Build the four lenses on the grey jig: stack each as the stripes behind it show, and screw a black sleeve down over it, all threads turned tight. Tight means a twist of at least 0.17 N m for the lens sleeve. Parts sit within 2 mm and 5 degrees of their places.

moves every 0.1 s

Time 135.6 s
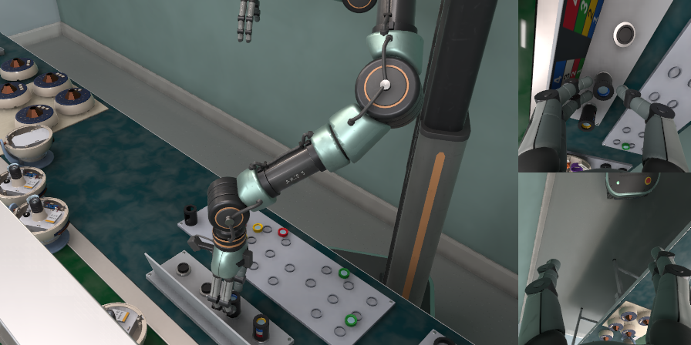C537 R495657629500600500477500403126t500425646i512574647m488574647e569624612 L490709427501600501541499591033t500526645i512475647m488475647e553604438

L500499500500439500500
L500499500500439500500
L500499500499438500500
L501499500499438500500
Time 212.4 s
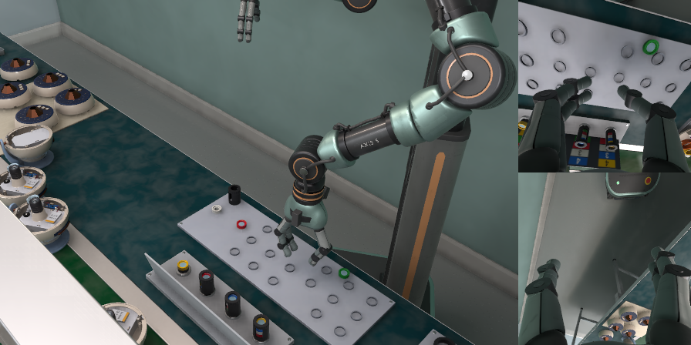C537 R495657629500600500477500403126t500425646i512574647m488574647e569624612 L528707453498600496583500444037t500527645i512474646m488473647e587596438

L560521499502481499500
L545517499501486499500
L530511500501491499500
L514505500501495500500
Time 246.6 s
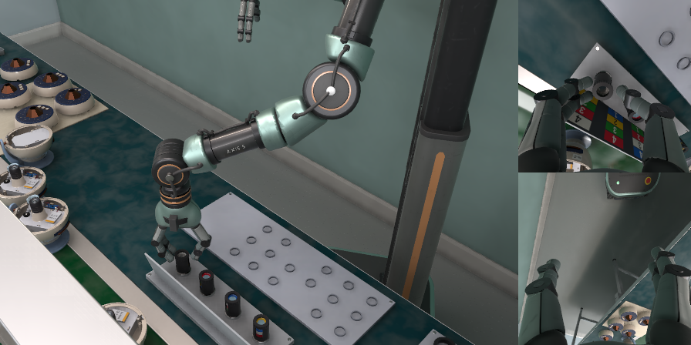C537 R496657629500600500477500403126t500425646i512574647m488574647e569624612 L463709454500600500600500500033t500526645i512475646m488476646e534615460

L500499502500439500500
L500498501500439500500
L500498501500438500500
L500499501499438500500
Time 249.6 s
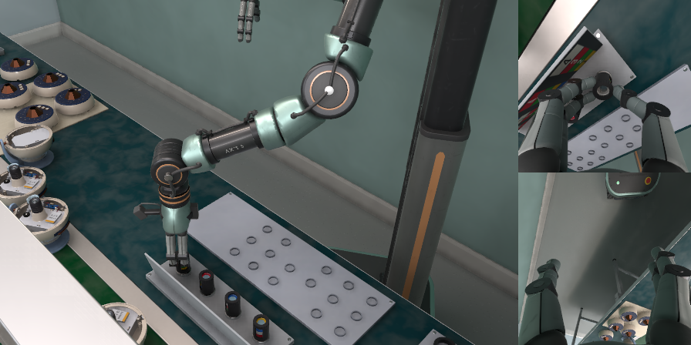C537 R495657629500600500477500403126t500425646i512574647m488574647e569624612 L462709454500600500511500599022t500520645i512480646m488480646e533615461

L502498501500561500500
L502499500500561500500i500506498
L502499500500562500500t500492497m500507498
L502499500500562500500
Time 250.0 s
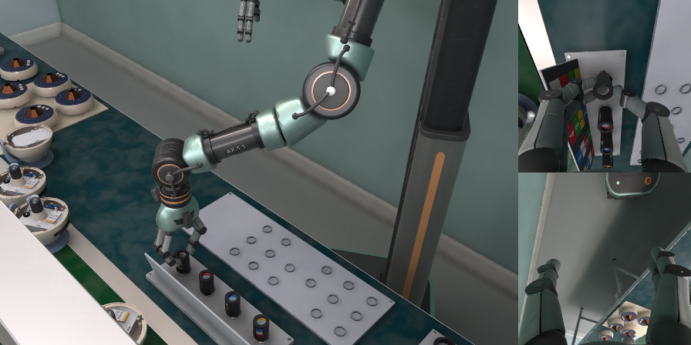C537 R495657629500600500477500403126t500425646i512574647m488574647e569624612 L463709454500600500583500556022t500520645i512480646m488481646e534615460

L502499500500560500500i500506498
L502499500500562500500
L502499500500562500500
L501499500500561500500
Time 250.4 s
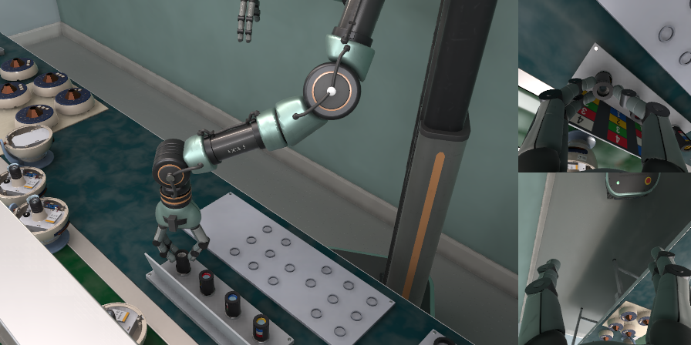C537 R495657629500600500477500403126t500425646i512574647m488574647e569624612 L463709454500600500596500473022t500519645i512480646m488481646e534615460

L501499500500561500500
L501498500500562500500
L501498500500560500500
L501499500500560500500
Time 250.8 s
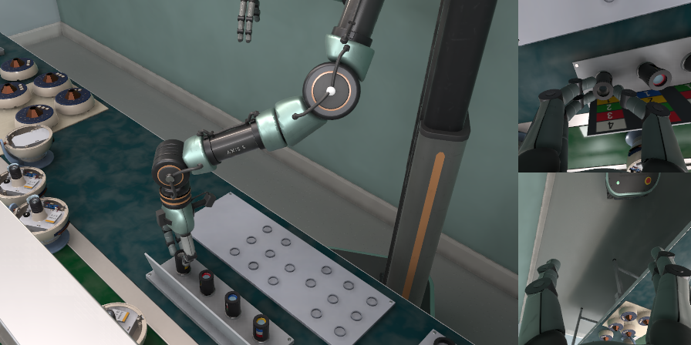C537 R495657629500600500477500403126t500425646i512574647m488574647e569624612 L463709453500600500541500409022t500520645i512481646m488481646e534615460

L501499500500561500500
L501498500499560500500
L500498500499561500500
L500499501500562500500
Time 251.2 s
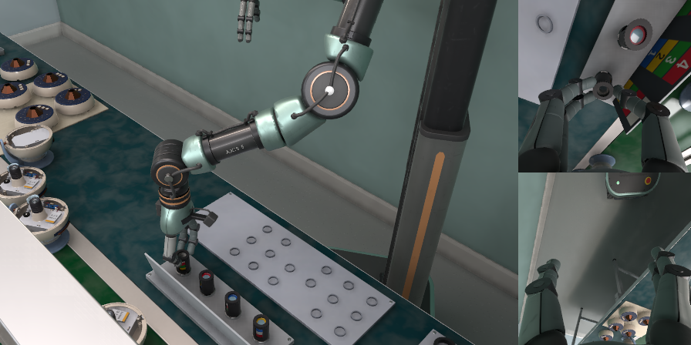C537 R495657629500600500477500403126t500425646i512574647m488574647e569624612 L462709453500600500458500409022t500520645i512481646m488481646e534615460

L500499501500562500500
L501499501500561500500
L501498501500556500500
L501499501500537500500
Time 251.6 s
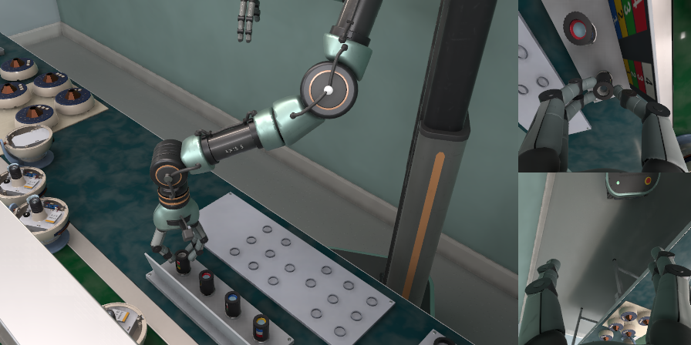C537 R495657629500600500477500403126t500425646i512574647m488574647e569624612 L462709454500600500405500469022t500520645i512481646m488481646e533614460

L501499500
hold
hold
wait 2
Lt500496499i500503499m500503499
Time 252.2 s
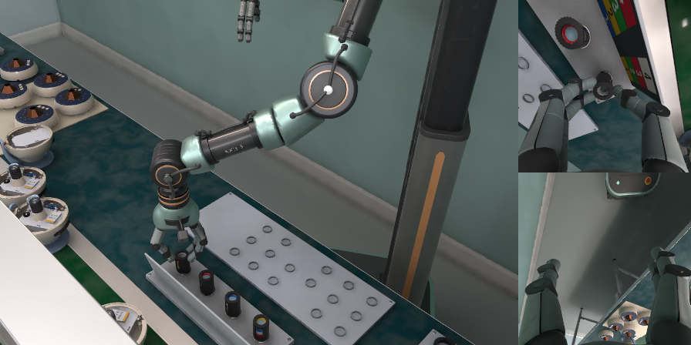C537 R496657629500600500477500403126t500425646i512574647m488574647e569624612 L462709454500600500403500474022t500520645i512481646m488481646e533614460

L501498500500497500500t500501500i500501500m500501500
L501498500500490500500t500502500i500498500m500498500
L501499500500481501500t500503500i500497500m500497500
L501499500500465501500t500503500i500496500m500496500
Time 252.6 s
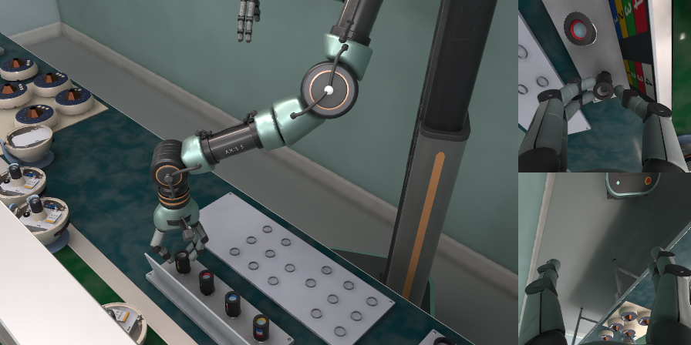C537 R496657629500600500477500403126t500425646i512574647m488574647e569624612 L462709453500600500411500455027t500523645i512479646m488478647e533614460

L502499500500451500500
L502498500500444500500t500502500
L502498500500442500500i500498500m500498500
L502499500500441500500t500501500
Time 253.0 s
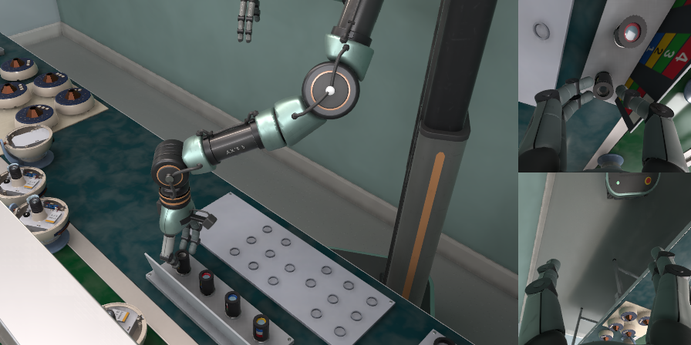C537 R495657629500600500477500403126t500425646i512574647m488574647e569624612 L462709453500600500469500405032t500525645i512476646m488476647e534615460

L502499501500441500500t500501500
L502499501500442500500
L502499501500443500500
L502499501500441500500
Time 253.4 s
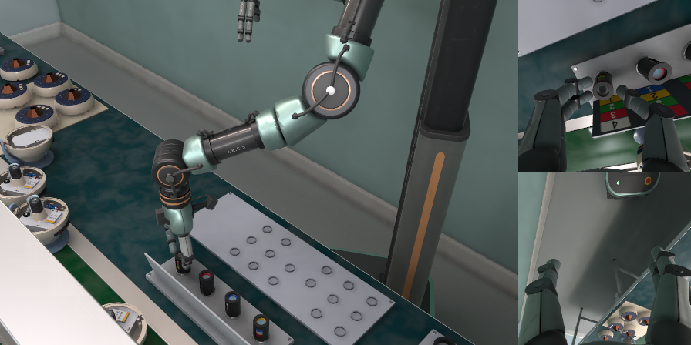C537 R496657629500600500477500403126t500425646i512574647m488574647e569624612 L463709453500600500549500413033t500526645i512475646m488475647e534615460

L502499502500441500500
L501499502500441500500
L501499502500442500500
L501498501500442500500
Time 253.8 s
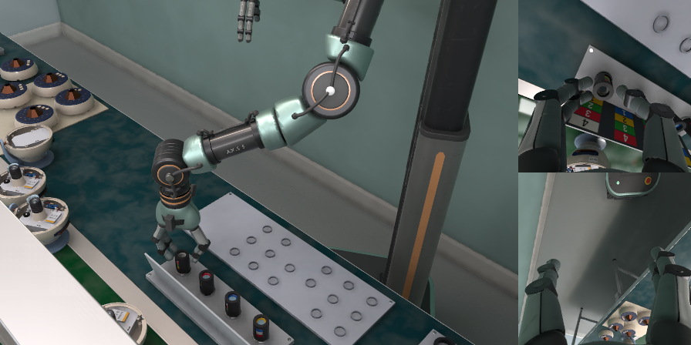C537 R496657629500600500477500403126t500425646i512574647m488574647e569624612 L463709454500600500598500479033t500526645i512475646m488475647e534615460

L501498501500440500500
L501499501500439500500
L500499501500439500500
L500499501500439500500
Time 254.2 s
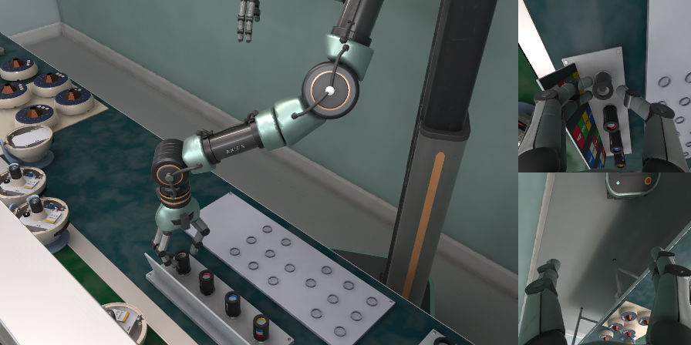C537 R496657629500600500477500403126t500425646i512574647m488574647e569624612 L463709454501600500579499561033t500526645i512475646m488475647e534615460

L500499501500439500500
L500499501500439500500
L499498501499439500500
L499498500499438500500
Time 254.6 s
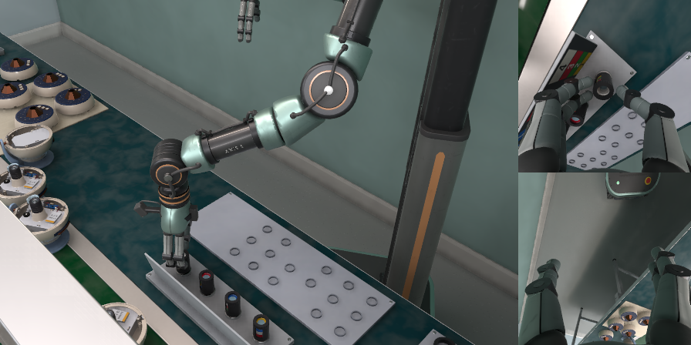C537 R496657629500600500477500403126t500425646i512574647m488574647e569624612 L462709454501600500504500600033t500526645i512475646m488475647e533615461

L500499500500439500500
L501499500500439501500
L501499500500440500500
L501499499500438500500
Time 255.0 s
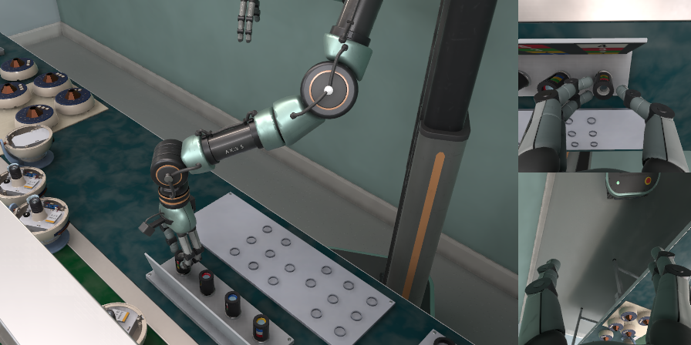C537 R496657629500600500477500403126t500425646i512574647m488574647e569624612 L462709454500600501426500567033t500526645i512475646m488475647e533615460

L500498499500439500500
L501498499499450500500
L501499500499472500500
hold
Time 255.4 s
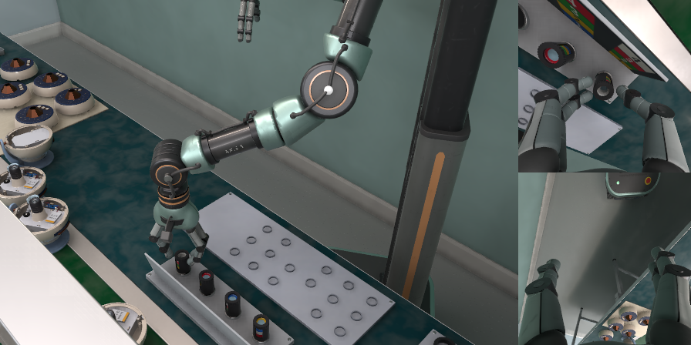C537 R496657629500600500477500403126t500425646i512574647m488574647e569624612 L462709454500600500401500516033t500526645i512475646m488475647e533615460

hold
hold
L501498501500501500500t500496500i500504500m500505500
L501498501500504500500
L501499500500513500500t500496500m500505500
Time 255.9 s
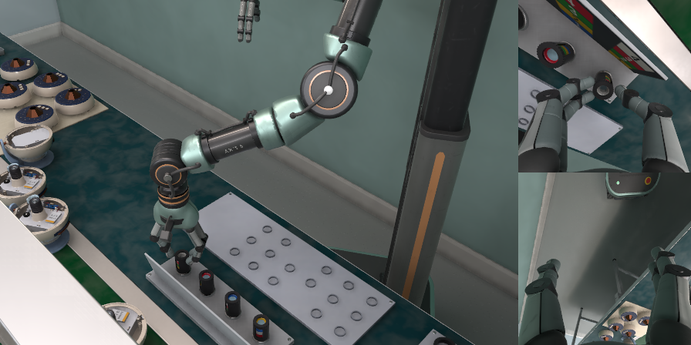C537 R496657629500600500477500403126t500425646i512574647m488574647e569624612 L462709454500600500402500520027t500523645i512478646m488479647e533615461

L501499500500524500500t500496500i500504500m500504500
L501499501500540500500t500499500i500501500m500501500
L501499501500553500500t500498499i500501500m500503499
L501499501500560500500t500497499i500502500
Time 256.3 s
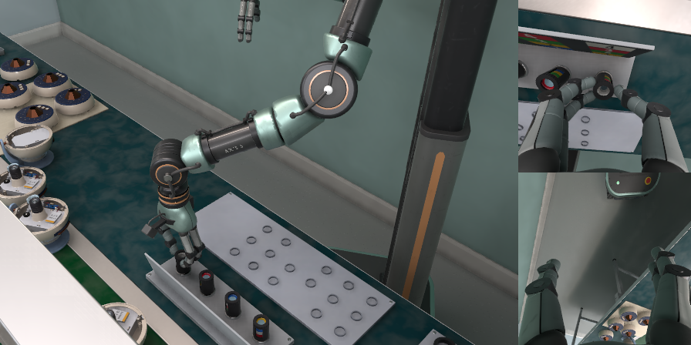C537 R496657629500600500477500403126t500425646i512574647m488574647e569624612 L462709454500600500431500573024t500521645i512479646m488480647e533615461

L501499501501561500500
L502499501501561500500t500496499i500503499m500504499
L502498501500561500500t500495499
L502499501500561501500i500504499m500505499
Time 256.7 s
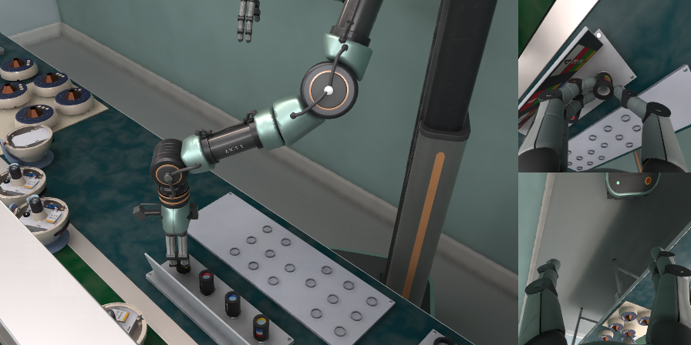C537 R495657629500600500477500403126t500425646i512574647m488574647e569624612 L462709454501600500511500599023t500521645i512480646m488480647e533615461

L502499501500562501500t500494498
L502499501500561500500i500504499m500506498
L502499500500561500500
L502499500500562500500
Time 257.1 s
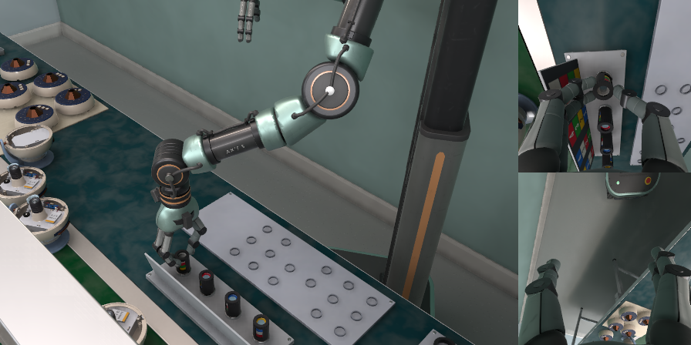C537 R496657629500600500477500403126t500425646i512574647m488574647e569624612 L463709454500600500583500556022t500520645i512480646m488481646e534615460

L502498500500560500500
L502499500500561500500
L502499500500561500500
L502498500500561500500
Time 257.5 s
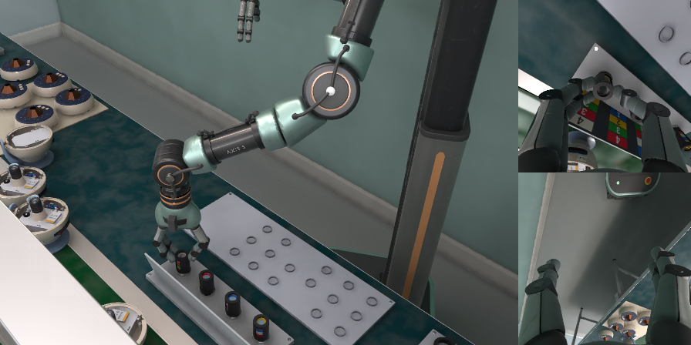C537 R495657629500600500477500403126t500425646i512574647m488574647e569624612 L463709454500600500596500473022t500520645i512480646m488480646e534615460

L501498500500561500500
L501499500500561500500
L501499500500561500500
L501498500500561500500
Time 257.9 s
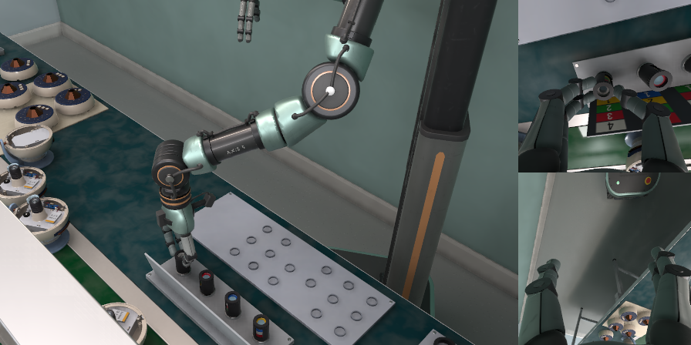C537 R495657629500600500477500403126t500425646i512574647m488574647e569624612 L463709453500600500541500409023t500520645i512480646m488481646e534615460

L501498500500562500500
L500499500500561500500
L500499500500560500500
L500498500500561501500m500505499
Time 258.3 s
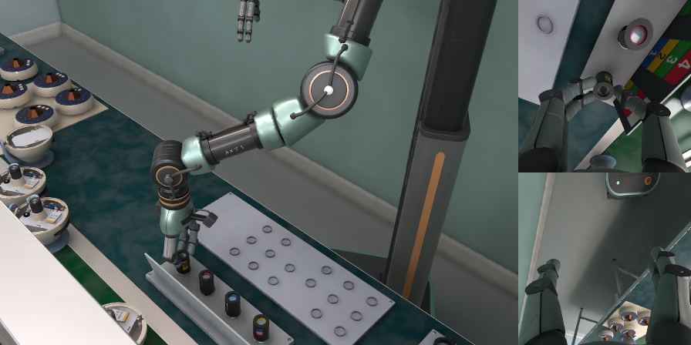C537 R495657629500600500477500403126t500425646i512574647m488574647e569624612 L462709453500600500457500410022t500520645i512481646m488481646e533614460

L500498500500561501500
L500499501500561500500
L500499501499558500500
L501499501500536500500
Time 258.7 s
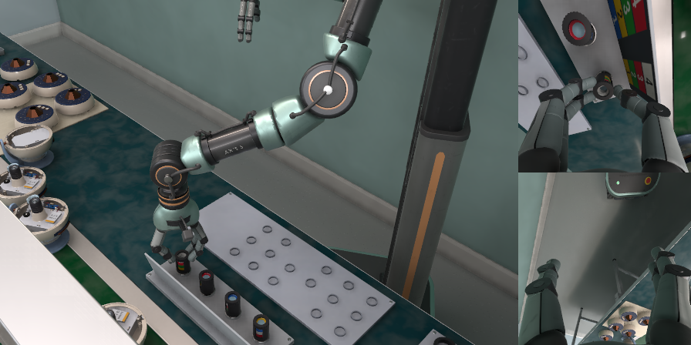C537 R496657629500600500477500403126t500425646i512574647m488574647e569624612 L462709453500600500405500469023t500520645i512481646m488480647e533614460

L501499500500514501500
hold
L501498500
L501498500500500500500
Lt500496499i500503499m500504499
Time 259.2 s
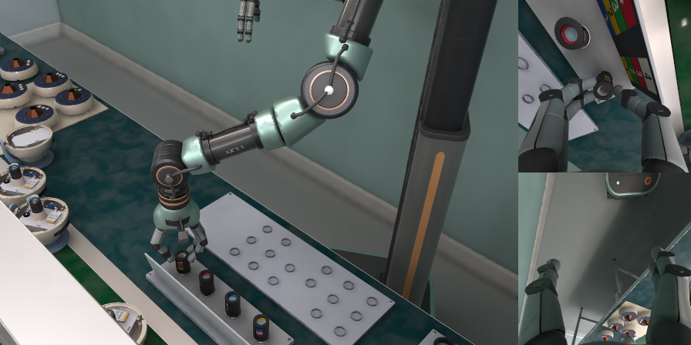C537 R496657629500600500477500403126t500425646i512574647m488574647e569624612 L462709453500600500403500474023t500520645i512481646m488481647e533615460

L501499500500499500500t500499500i500501500m500501500
L501499500500497500500t500501500i500499500m500499500
L501499500500490500500t500502500i500498500m500498500
L501499500500481500500t500503500i500496500m500497500
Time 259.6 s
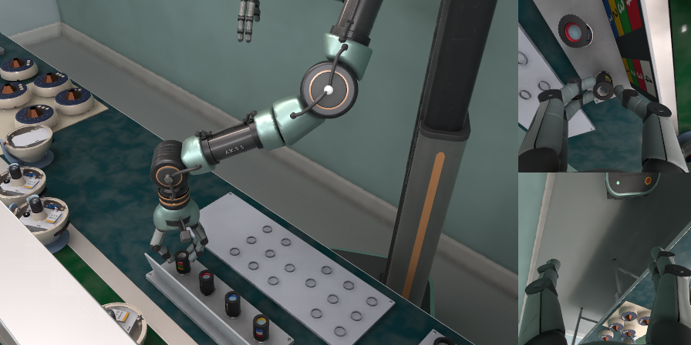C537 R496657629500600500477500403126t500425646i512574647m488574647e569624612 L462709453500600500406500465026t500522645i512479646m488479647e533614460

L501499500500464500500t500503500m500497500
L502499500500449500500
L502498500500442500500t500502500m500498500
L502498500500440500500i500499500
